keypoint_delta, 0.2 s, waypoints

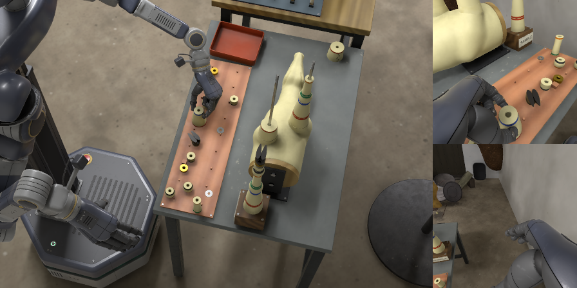R -203 1405 556, 34 87 36, 72 0 -70, 96, tips 15 -12 123, 21 106 124, 4 106 125, -13 107 122, -28 104 102. L -31 1788 1077, -31 86 -39, -79 0 62, 18, tips 15 -22 124, 15 -66 125, 6 -43 71, -10 -40 63, -21 -39 57. Base. Camera 1847, 1 88 47, 100 -1 0

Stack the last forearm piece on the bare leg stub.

R500500500 L500499500512500490489500509t501484497i502514496m500500498r500500498l500500498 B500500500
